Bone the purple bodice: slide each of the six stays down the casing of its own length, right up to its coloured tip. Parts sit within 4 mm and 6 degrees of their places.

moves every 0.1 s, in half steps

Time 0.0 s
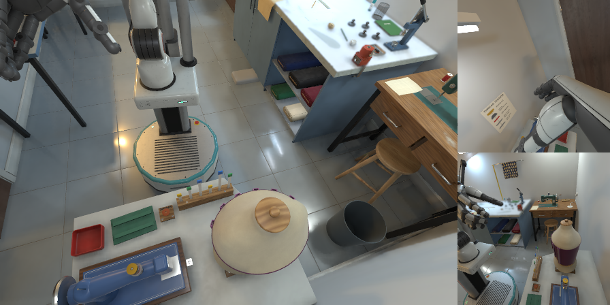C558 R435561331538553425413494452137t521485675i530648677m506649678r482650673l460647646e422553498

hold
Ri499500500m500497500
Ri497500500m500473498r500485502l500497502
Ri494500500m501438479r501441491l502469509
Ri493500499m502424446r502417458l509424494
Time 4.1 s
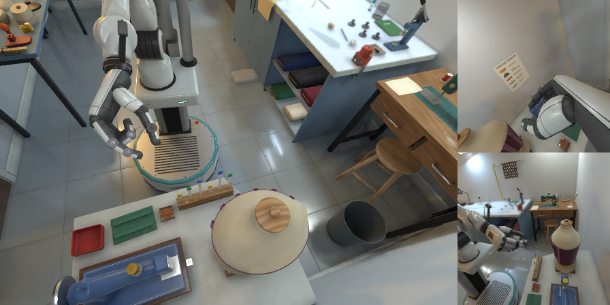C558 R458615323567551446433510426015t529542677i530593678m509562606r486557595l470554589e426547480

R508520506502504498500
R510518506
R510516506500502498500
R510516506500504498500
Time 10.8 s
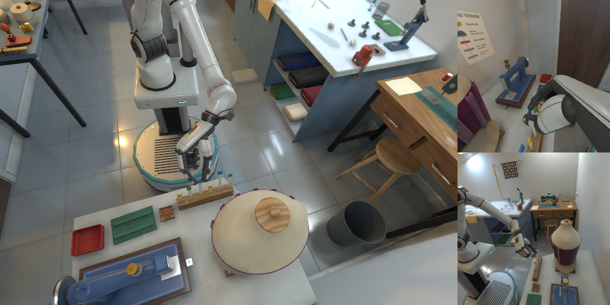C558 R487673331520577440406499466000t530553677i531587678m509562606r486557595l470554589e454553436

R498494502
R498474500
R496450499
R495430495497498497500
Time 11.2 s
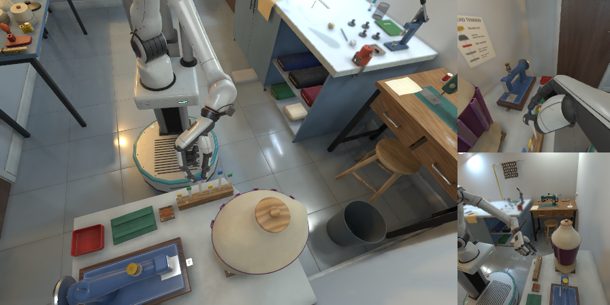C558 R487668331520577440406499466000t530554677i531588678m509562606r486557595l470554589e451551438

R493418489494494493500
R491420479491486490500
R487426468488480484500
R485432462486476483500
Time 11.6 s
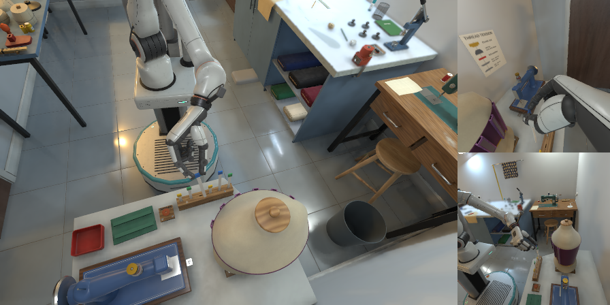C558 R487650325535570438410505456000t530554677i531588678m509562606r486557595l470554589e441547447

R485432460486472483500
R484432456486470483500
R483430455484470485500
R486426450487468489500
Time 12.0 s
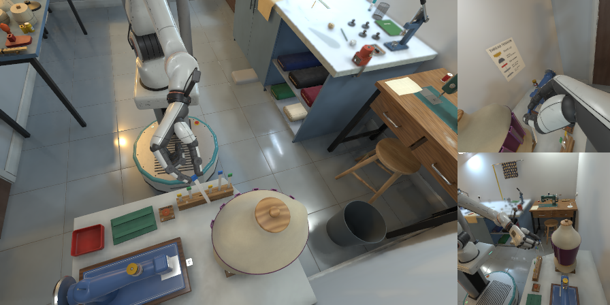C558 R485635315556559442424509436000t530554677i531588678m509562606r486557595l470554589e432545455

R486424450488468492500
R485430454491470496500
R488436458494472499500
R491440459494474501500
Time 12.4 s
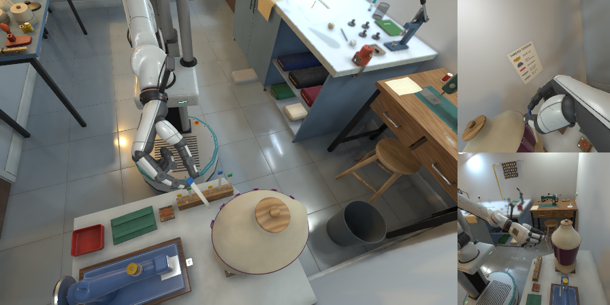C558 R484620305569555453441507420000t530554677i531588678m509562606r486557595l470554589e430545455

R493442463495476503500
R492444465497478507500
R493442461498476509500
R496434454499472513500
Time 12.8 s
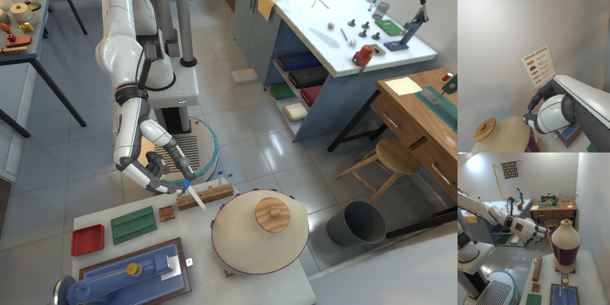C558 R484609297574558466456503410000t530554677i531588678m509562606r486557595l470554589e430546450

R501440452499472515500
R511452457500474516500
R521474465499482513500
R530500477497490507500
